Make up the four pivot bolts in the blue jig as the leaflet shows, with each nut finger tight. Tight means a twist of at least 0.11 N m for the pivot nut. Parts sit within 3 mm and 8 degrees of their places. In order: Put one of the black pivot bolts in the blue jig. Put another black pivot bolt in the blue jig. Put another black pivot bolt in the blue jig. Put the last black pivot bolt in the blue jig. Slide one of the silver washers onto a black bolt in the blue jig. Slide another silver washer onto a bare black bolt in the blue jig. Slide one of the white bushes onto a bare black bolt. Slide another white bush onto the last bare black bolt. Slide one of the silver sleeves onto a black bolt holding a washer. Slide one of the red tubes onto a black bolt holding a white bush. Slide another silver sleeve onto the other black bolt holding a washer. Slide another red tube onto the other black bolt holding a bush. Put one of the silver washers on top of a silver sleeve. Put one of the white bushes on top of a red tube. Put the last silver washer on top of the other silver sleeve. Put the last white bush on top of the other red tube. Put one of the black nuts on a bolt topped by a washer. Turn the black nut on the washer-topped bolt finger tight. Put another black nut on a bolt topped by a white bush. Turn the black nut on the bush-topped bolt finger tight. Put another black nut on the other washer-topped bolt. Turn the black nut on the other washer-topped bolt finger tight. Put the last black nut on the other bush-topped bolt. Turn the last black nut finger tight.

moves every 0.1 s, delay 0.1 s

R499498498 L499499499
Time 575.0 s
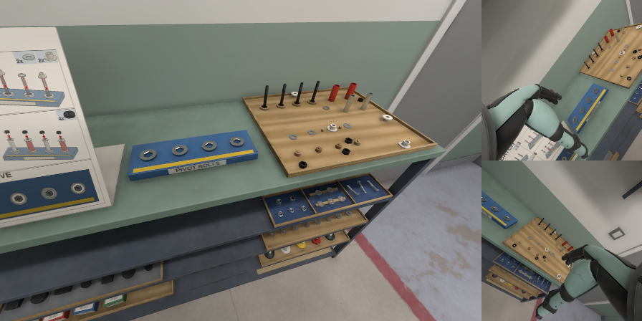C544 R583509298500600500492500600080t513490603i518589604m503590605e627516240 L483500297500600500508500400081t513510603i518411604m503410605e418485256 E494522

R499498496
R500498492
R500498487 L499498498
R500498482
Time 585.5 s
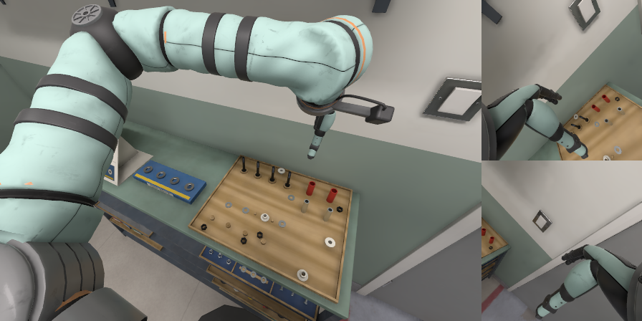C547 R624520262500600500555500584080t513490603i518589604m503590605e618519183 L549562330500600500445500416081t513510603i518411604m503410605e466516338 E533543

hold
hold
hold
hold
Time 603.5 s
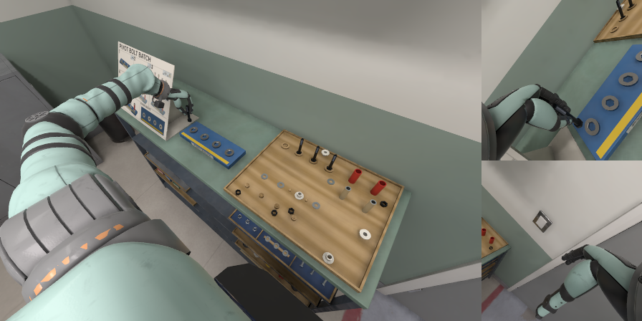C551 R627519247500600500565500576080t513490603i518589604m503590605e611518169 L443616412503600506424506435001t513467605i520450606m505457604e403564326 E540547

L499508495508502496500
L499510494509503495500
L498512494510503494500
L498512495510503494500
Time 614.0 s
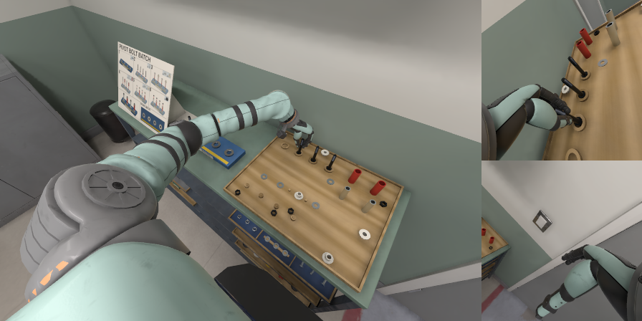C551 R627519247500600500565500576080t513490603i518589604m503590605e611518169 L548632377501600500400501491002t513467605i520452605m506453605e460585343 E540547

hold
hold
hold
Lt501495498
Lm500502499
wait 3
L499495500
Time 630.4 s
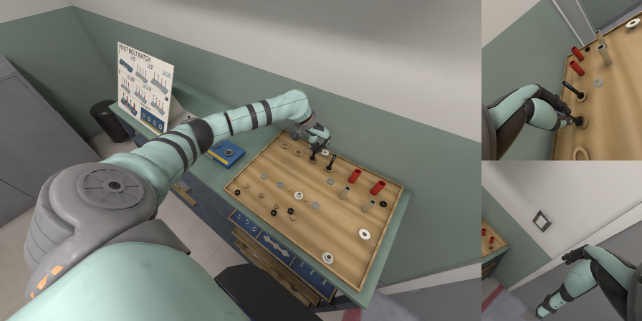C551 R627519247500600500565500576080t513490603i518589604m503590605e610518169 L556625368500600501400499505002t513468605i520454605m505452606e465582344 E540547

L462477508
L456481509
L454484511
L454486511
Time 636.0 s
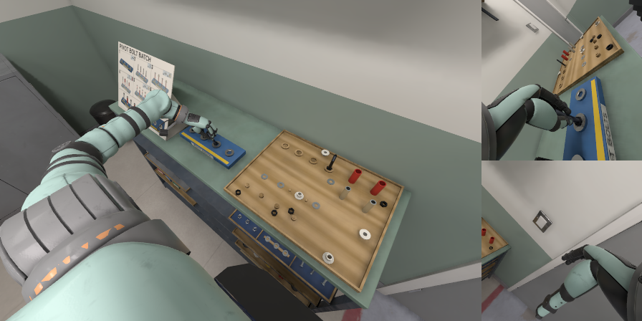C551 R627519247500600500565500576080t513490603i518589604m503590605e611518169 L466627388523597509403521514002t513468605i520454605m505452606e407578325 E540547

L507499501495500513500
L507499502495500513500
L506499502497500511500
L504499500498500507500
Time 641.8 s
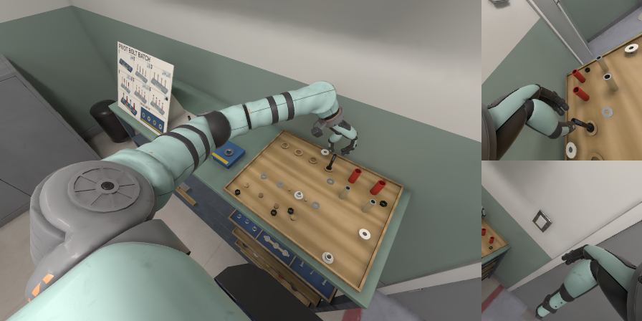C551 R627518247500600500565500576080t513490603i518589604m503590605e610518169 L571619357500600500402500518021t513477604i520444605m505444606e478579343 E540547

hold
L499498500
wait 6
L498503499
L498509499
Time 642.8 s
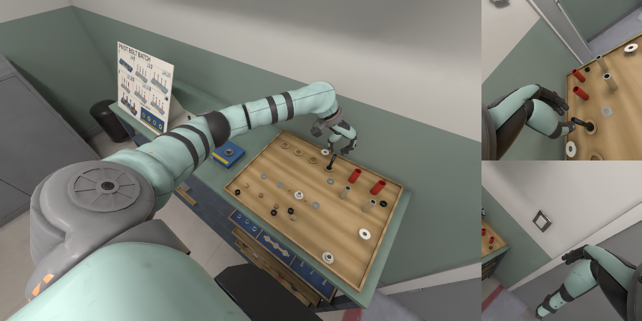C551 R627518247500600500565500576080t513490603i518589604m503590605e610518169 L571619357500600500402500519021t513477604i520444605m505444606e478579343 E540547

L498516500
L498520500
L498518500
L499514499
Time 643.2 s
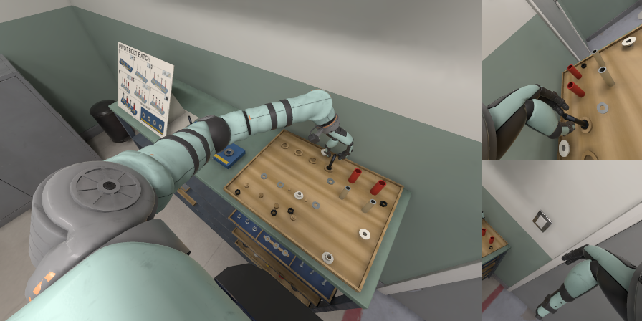C551 R627518247500600500565500576080t513490603i518589604m503590605e610518169 L570627357500600500402500519021t513477604i520444605m505444606e479583341 E540547

L499509499
L498505500
hold
hold
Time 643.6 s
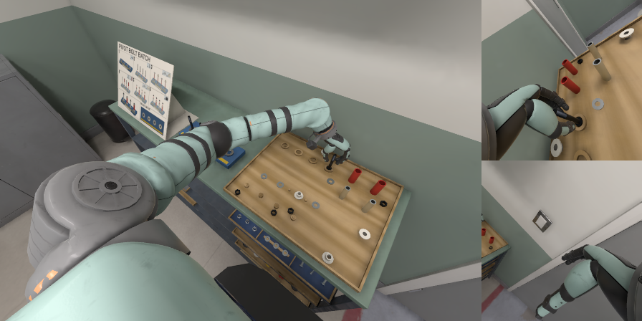C551 R627518247500600500565500576080t513490603i518589604m503590605e610518169 L570631357500600500402500519021t513477604i520444605m505444606e479584340 E540547

hold
Lt500496501i500505500m500506500
hold
Lt500495500i500506500m500506500
Lt500494500i500506500m500506500
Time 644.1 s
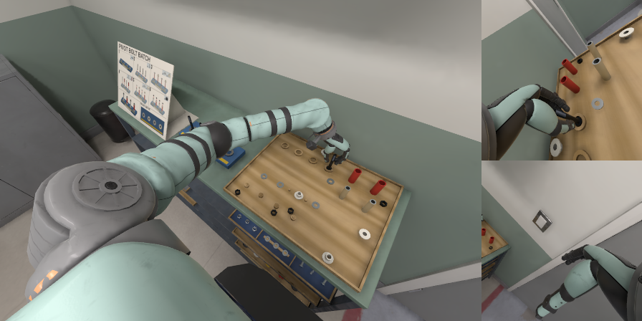C551 R627518247500600500565500576080t513490603i518589604m503590605e610518169 L570631357500600500402500519012t513474605i520449606m505449606e479584340 E540547

Lt500494500i500506500m500506500
Lt500495500i500506500m500506500
Lt500494499i500506499m500506499
Lt500495498i499502499m500502498
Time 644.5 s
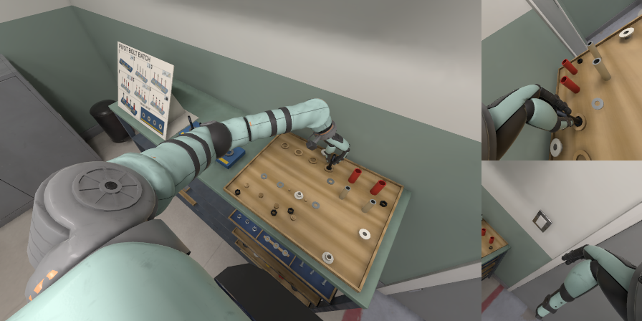C551 R627518247500600500565500576080t513490603i518589604m503590605e610518169 L570631357500600500402500519003t513470605i521454606m506454606e479584340 E540547

Lt500491496i499503498m500503497
Lt500491497
Lt500492498
Lt501493498
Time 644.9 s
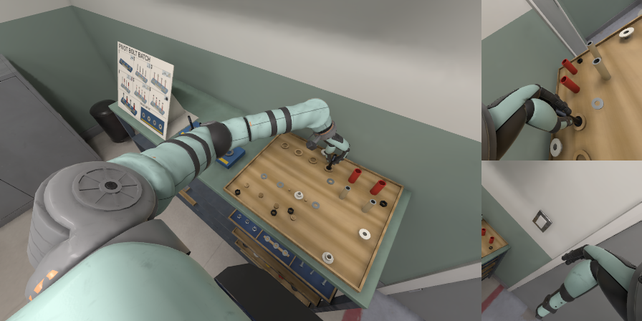C551 R627518247500600500565500576080t513490603i518589604m503590605e610518169 L570631357500600500402500518002t513468604i521454605m506454605e479584340 E540547

hold
hold
Lm499503499
hold
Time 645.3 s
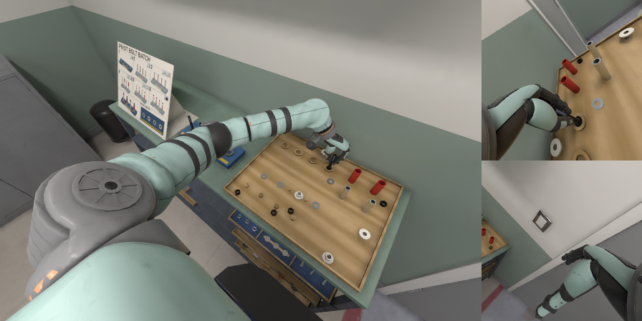C551 R627518247500600500565500576080t513490603i518589604m503590605e610518169 L570631357500600500402500519002t513468604i521454605m506454605e479584340 E540547

Lt500494498
hold
Lt499494498
hold
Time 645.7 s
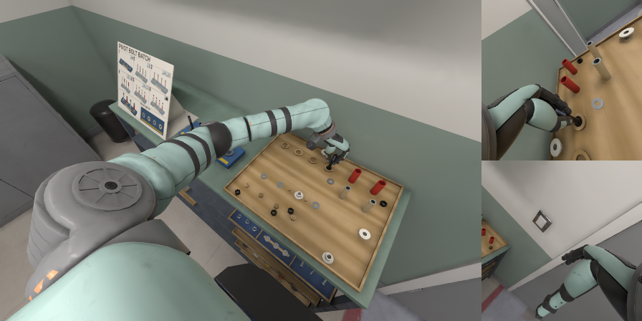C551 R627518247500600500565500576080t513490603i518589604m503590605e610518169 L570631357500600500402500519001t513468604i521454605m505454606e479584340 E540547

hold
hold
hold
L499494499
L498489500
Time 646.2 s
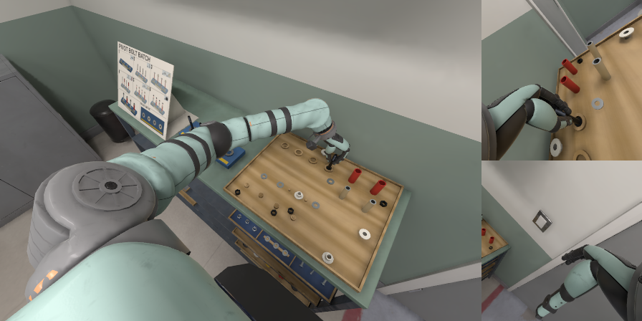C551 R627518247500600500565500576080t513490603i518589604m503590605e610518169 L570631357500600500402500519001t513468604i521454605m505454606e479584340 E540547

L492483501
L484477503
L470475506
L457477509
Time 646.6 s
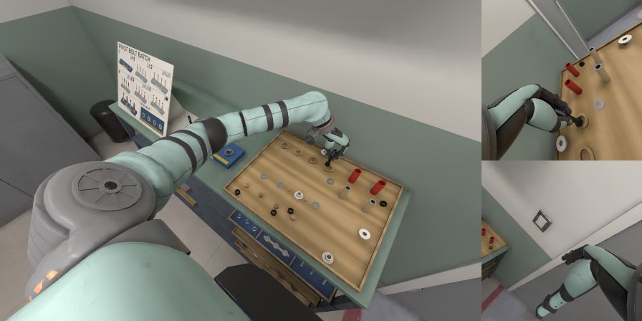C551 R627519247500600500565500576080t513490603i518589604m503590605e610518169 L565623358500600500402500518001t513468604i521454605m505454606e471581344 E540547

L451480511
L450483511
L450486511
L449487511
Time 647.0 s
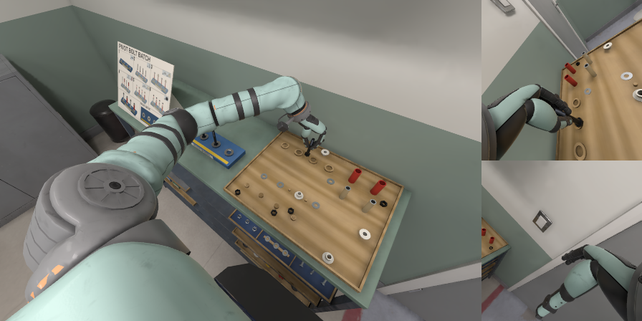C551 R627518247500600500565500576080t513490603i518589604m503590605e611518169 L545615363501600501402501518001t513468604i521454605m505454606e451577346 E540547

L449488511
L449490511
L448491511
L448492511
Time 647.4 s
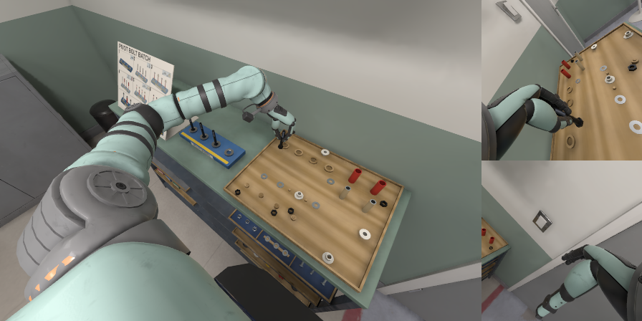C551 R627518247500600500565500576080t513490603i518589604m503590605e611518169 L523611368501600501402501518001t513468604i521454605m505454606e431571344 E540547

L448494511
L448495511
L448498511
L450501511
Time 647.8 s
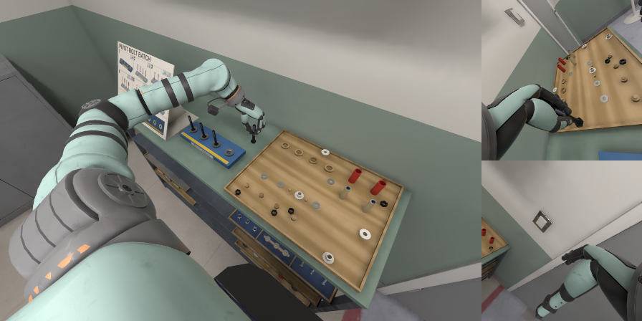C551 R627518247500600500565500576080t513490603i518589604m503590605e611518169 L500609374501600500402501518001t513468604i521454605m505454606e416564338 E540547

L457505510
L467509507
L481510503
L492508501
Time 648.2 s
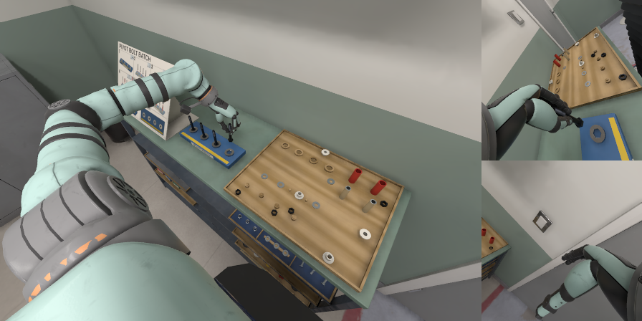C551 R627518247500600500565500576080t513490603i518589604m503590605e611518169 L484612378501600500402501518001t513468604i521454605m505454606e410562333 E540547

L498504500
hold
hold
hold
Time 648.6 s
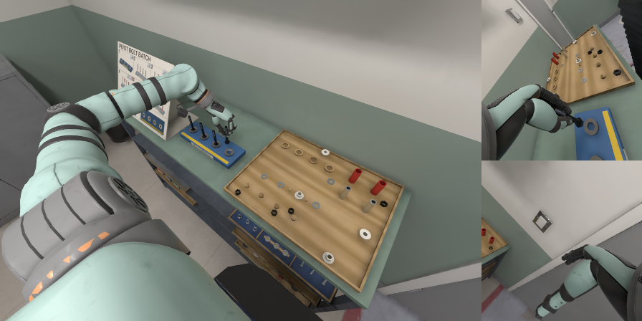C551 R627518247500600500565500576080t513490603i518589604m503590605e611518169 L482614378500600500402500518001t513468604i521454605m505454606e410563333 E540547

hold
hold
L500498498
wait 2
L500499499
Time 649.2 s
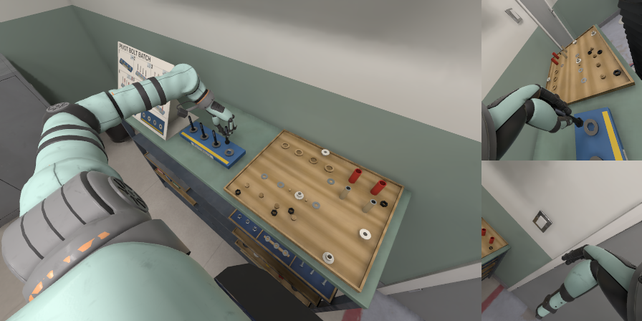C551 R627518247500600500565500576080t513490603i518589604m503590605e611518169 L483614378500600500402500518001t513468604i521454605m505454606e410563333 E540547

hold
hold
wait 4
L500500498501501501500
L501503498503502503500
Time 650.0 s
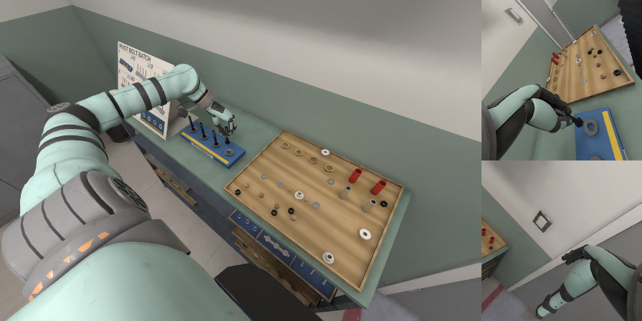C551 R627518247500600500565500576080t513490603i518589604m503590605e611518169 L483614378499600500402499519001t513468604i521454605m505454606e410563333 E540547

L502505497504502504500
L503507496505501505500
L504510496506502507500
L504512496507503508500
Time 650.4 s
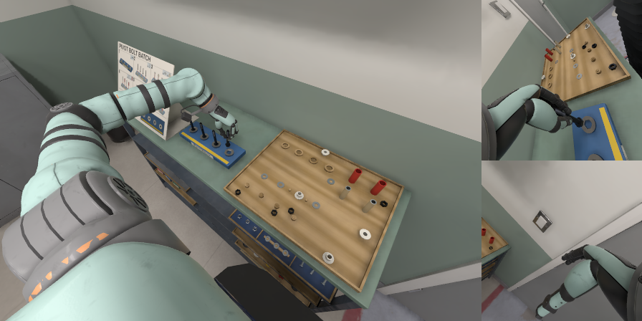C551 R627518247500600500565500576080t513490603i518589604m503590605e611518169 L484619377491599508403490522001t513468604i521454605m505454606e411564334 E540547

L503511495506502508500
L502509496505502507500
L502506497504502505500
L501504498503501503500
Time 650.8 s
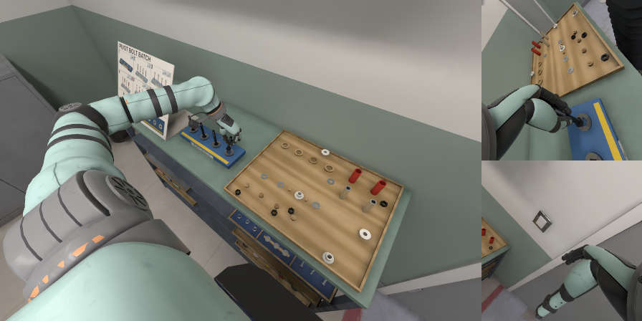C551 R627518247500600500565500576080t513490603i518589604m503590605e611518169 L485624376481597517405478524001t513468604i521454605m505454606e413565335 E540547

L500504498
L500504498
L500503499
L500501499
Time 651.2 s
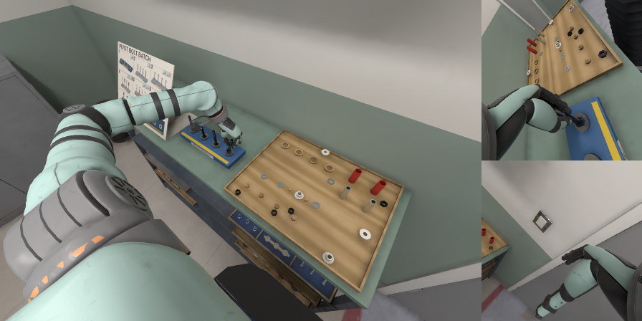C551 R627518247500600500565500576080t513490603i518589604m503590605e611518169 L485626376480596518406476523001t513468604i521454605m505454606e413566335 E540547

L500500499
L501499498
L501498497
L501498497
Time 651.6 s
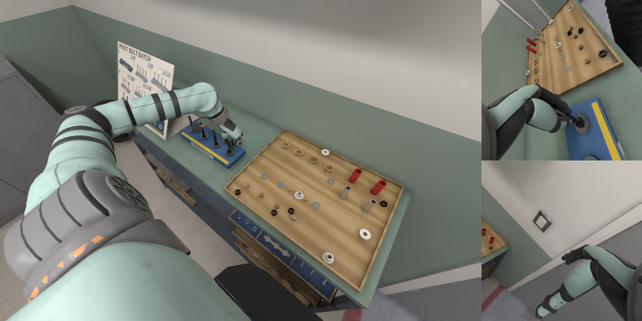C551 R627518247500600500565500576080t513490603i518589604m503590605e611518169 L485626375480596518406477523001t513468604i521454605m505454606e413566335 E540547

L499499500497500497500
L496499503494500493500
L494499504492500490500
L494500504491500489500
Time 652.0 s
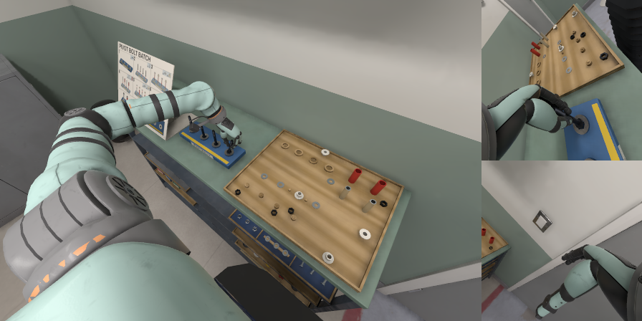C551 R627518247500600500565500576080t513490603i518589604m503590605e611518169 L485626376490599510404487525001t513467604i521454605m505454606e413568334 E540547

L493501504491500490500
L494500504493500491500
L496500502496500495500
L498500500
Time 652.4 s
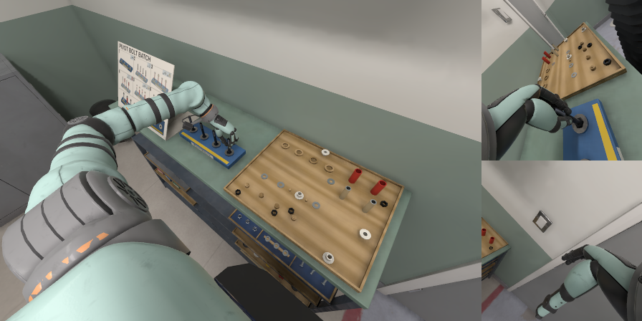C551 R627518247500600500565500576080t513490603i518589604m503590605e611518169 L483627378502600499403502526001t513468604i521454605m505454606e413572333 E540547

hold
hold
L500499499500500500500t501496499i499502499m500502499
Lt500499500i500501500m500501500
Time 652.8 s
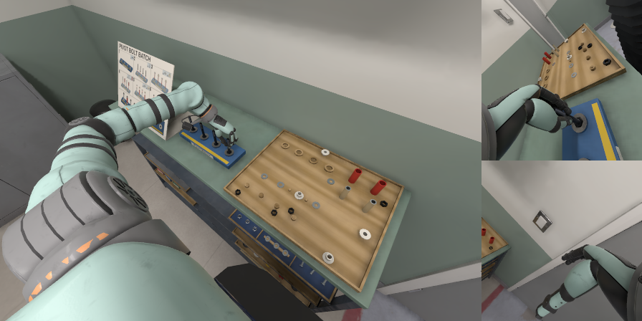C551 R627518247500600500565500576080t513490603i518589604m503590605e611518169 L483628378502600499403502526001t513468604i521454605m505454606e413572333 E540547

Lt500501500i500499500m500499500
Lt500501500i500499500m500498500
Lt500502500i500498500m500498500
Lt500502500i500497500m500497500
Lt500506500i500493500m500493500
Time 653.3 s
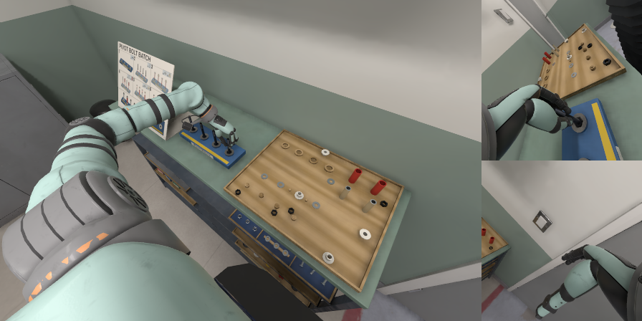C551 R627518247500600500565500576080t513490603i518589604m503590605e611518169 L483628378502600498403502526005t513470605i521452605m505452606e413572333 E540547

Lt500507500i500492500m500492500
Lt500507500
Lt500504500i499497500
hold
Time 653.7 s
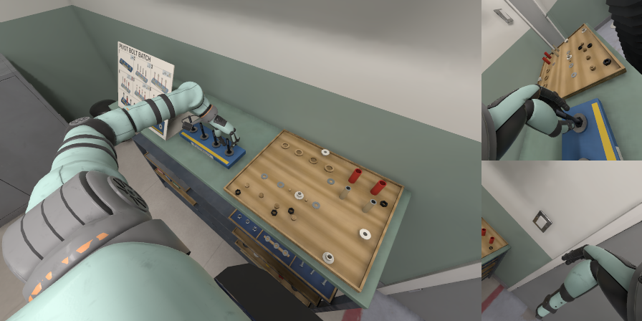C551 R627518247500600500565500576080t513490603i518589604m503590605e611518169 L483628378502600498403502526020t513477605i521445605m505444606e413572333 E540547

hold
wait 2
L499493499
L499486499
L500478499
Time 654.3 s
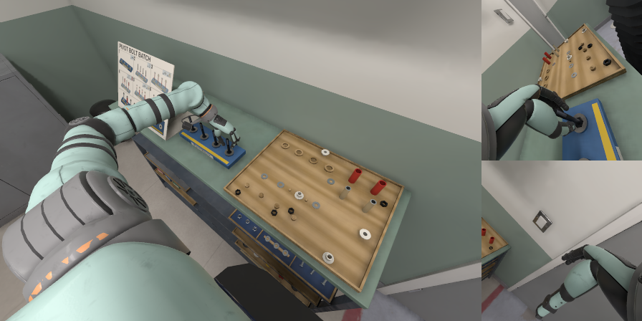C551 R627518247500600500565500576080t513490603i518589604m503590605e611518169 L483626378502600499403502526021t513478605i520444605m505443606e413571333 E540547

L500472499
L500475499
L500482499
L500490499
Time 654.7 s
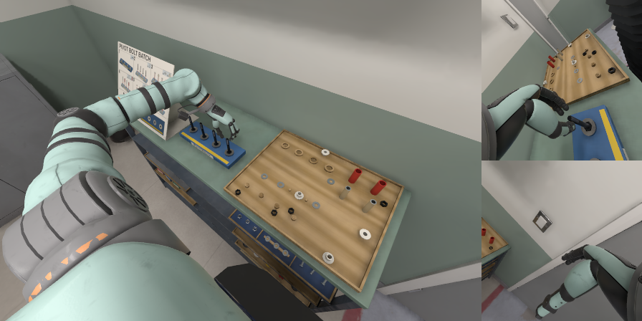C551 R627518247500600500565500576080t513490603i518589604m503590605e611518169 L483616378502600499403502526021t513478605i520444605m505443606e411565334 E540547

hold
hold
L499498499
L499498499t500503501i500495502m500504497
Lt500513502i498484502m499514488
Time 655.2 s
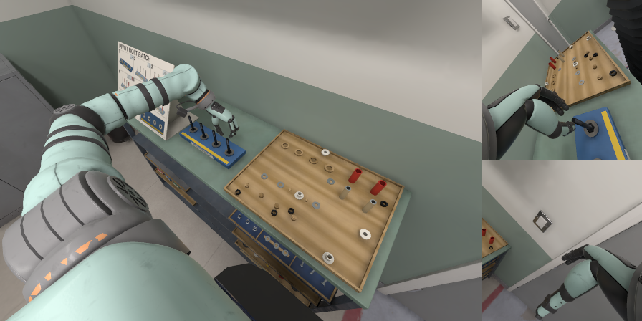C551 R627518247500600500565500576080t513490603i518589604m503590605e611518169 L483615378502600498403502526022t513478605i520443606m505444605e411564334 E540547

Lt500524500i497474500m499520473
Lt500528498i495474497m500516463
Lt500522497i495481496m501506470
Lm501500484
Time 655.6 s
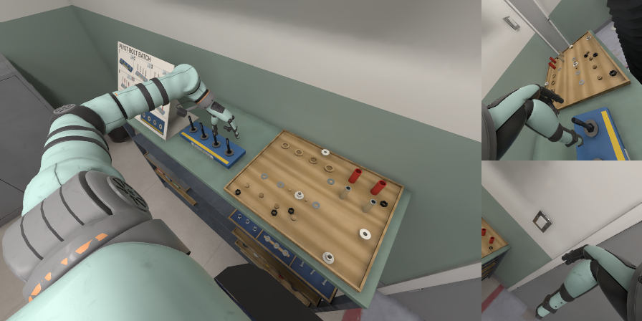C551 R627518247500600500565500576080t513490603i518589604m503590605e611518169 L483615378502600498403502526053t512505605i515414605m505464568e411565334 E540547

Lm501499494
Li499499500m500500498
Lt500499500i499504501
L503499497500498500500t500494501i499512498
L507500493500496500500t500491499i499516491
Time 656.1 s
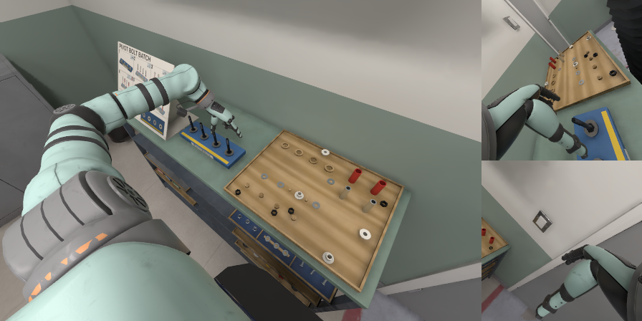C551 R627518247500600500565500576080t513490603i518589604m503590605e611518169 L483615378502600498403502525059t512509603i513413604m505463563e411565334 E540547

L513502487500493500500t500488495i500514487
L520504482500490500500t500487488i500510489
L526506477500487500500t500489488i501510495
L529508474501485500500t501490491i501504499
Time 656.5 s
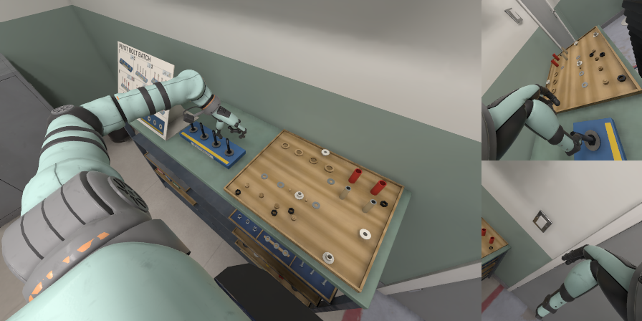C551 R627518247500600500565500576080t513490603i518589604m503590605e611518169 L490617372501600499401501512034t513494597i513432592m505463563e410564333 E540547

L531510473501484500500t501491496i501505500
L531512473500483500500t500499500i500502499m500500499
L530514473500483500500t500502500i500501500e512518504
L529517474500484500500t500499500i500501500m501500500e515528502
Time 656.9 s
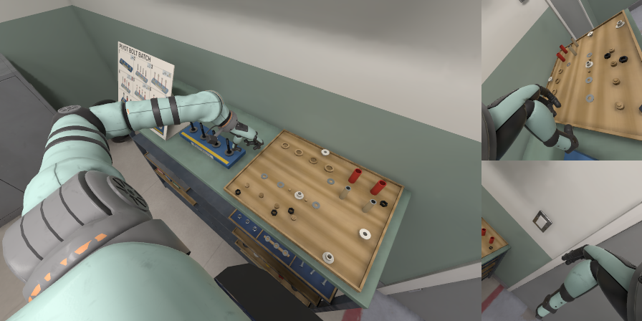C551 R627518247500600500565500576080t513490603i518589604m503590605e611518169 L504623360500600499401500487024t513487591i514437591m505463562e413568335 E540547

L524519479501485500500t500497499i500503500m500500499
L517520484501487500500i500501500m500500501
L510517490501491500500i500502499
L503512496500495500500i500499500m500500501
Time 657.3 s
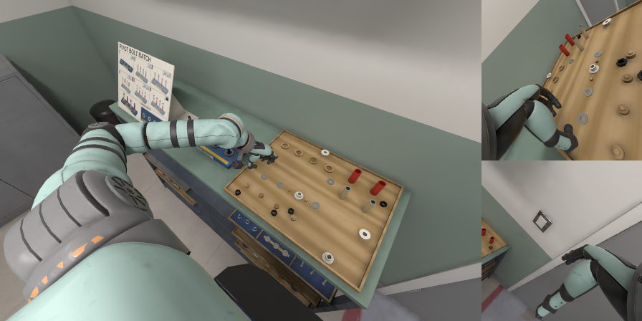C551 R627519247500600500565500576080t513490603i518589604m503590605e611518169 L513632352500600500406500467021t513485591i514439591m505463562e419581334 E540547

L500507499t500498500
hold
L499499499
hold
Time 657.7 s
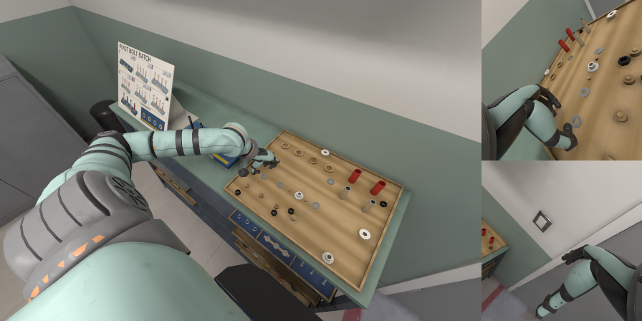C551 R627519247500600500565500576080t513490603i518589604m503590605e611518169 L514635352500600500407500464019t513483591i514438591m505463563e420583333 E540547

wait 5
L499499500501499500500
L500500500501496500500
L500502500500494499500
L500508500500492499500
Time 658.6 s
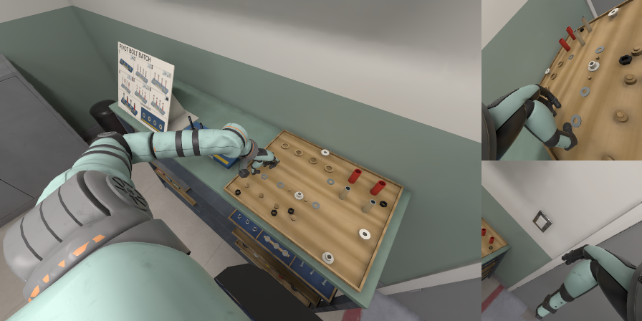C551 R627519247500600500565500576080t513490603i518589604m503590605e611518169 L514635352500600501408500460019t513483591i514438591m505463563e420584333 E540547

L501513500500491500500
L500515500500494500500
L499515499
L499511499
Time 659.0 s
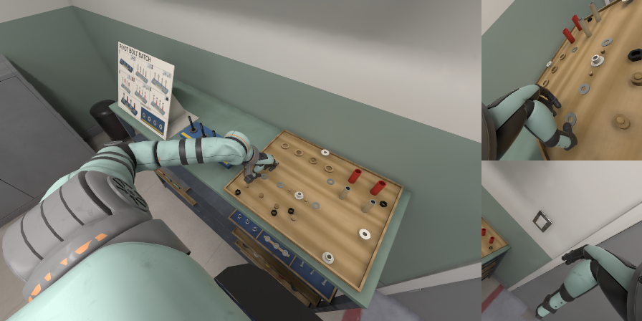C551 R627519247500600500565500576080t513490603i518589604m503590605e611518169 L514641352500600500413500451019t513483591i514438591m505463563e421590330 E540547

L499505499
L500501499
hold
hold
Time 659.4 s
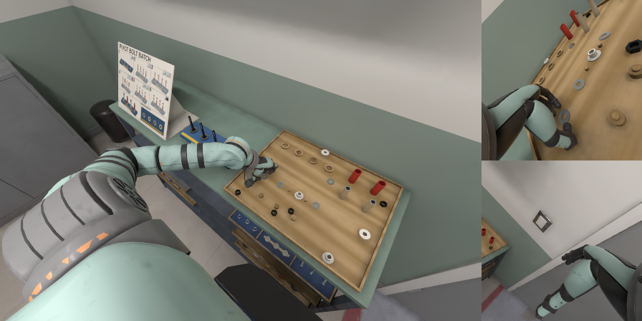C551 R627519247500600500565500576080t513490603i518589604m503590605e611518169 L514644352500600500413500451019t513483591i514438591m505463563e421591329 E540547

Lt501498500i500503500
Lt501495500i500505500
hold
Li501505500
Lt500498500i500505500
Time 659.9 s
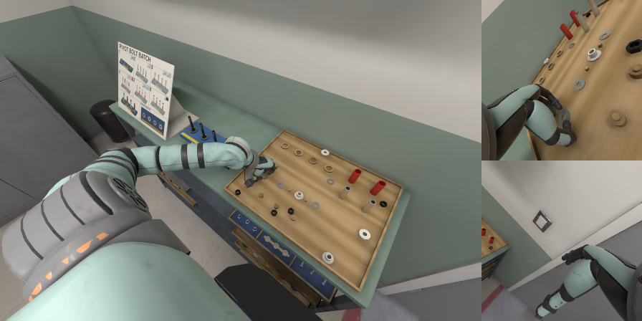C551 R627519247500600500565500576080t513490603i518589604m503590605e611518169 L514644352500600500413500451013t514479591i514443591m505463563e421591329 E540547

hold
Lt500498500i500505500
Lt500499500i500501500
Lt500499499i500502499m500500499
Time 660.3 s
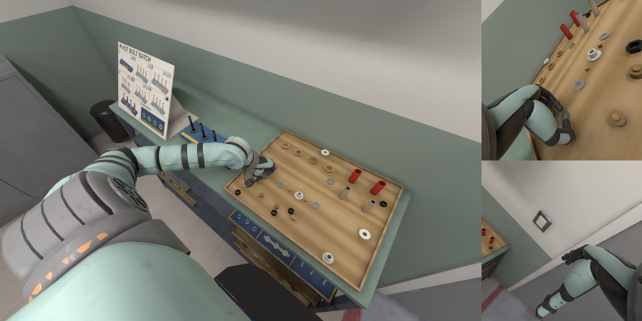C551 R627519247500600500565500576080t513490603i518589604m503590605e611518169 L514644352500600500413501451010t514478591i515447592m505463563e421591329 E540547

Lt501498498i501503498m500500497
L499499499
Lt500496498i501505498m500500497
Lm500500497
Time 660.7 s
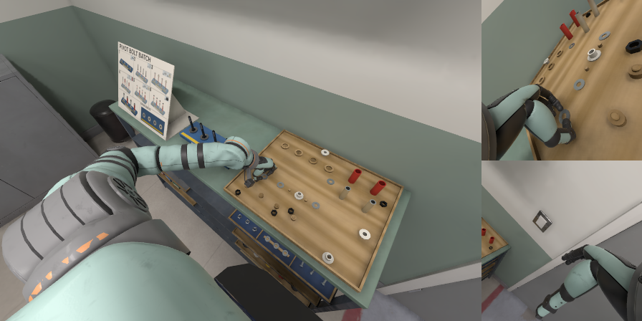C551 R627519247500600500565500576080t513490603i518589604m503590605e611518169 L514644352500600500413500451009t515477590i515447592m505463560e421591329 E540547

Lt499497499
Lm500500497
Lm499501499
Lm499501499
Lm499502499
hold
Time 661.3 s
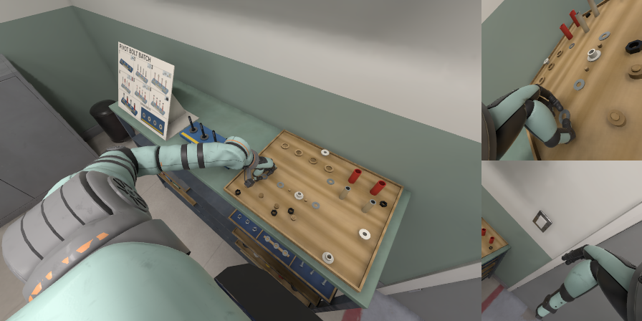C551 R627519247500600500565500576080t513490603i518589604m503590605e611518169 L514644352500600500413500451009t515477591i515447592m504465556e421591329 E540547

Lm500501499
Lm500501499
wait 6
L499499500
hold
hold
L499496500
L499491500500499500500
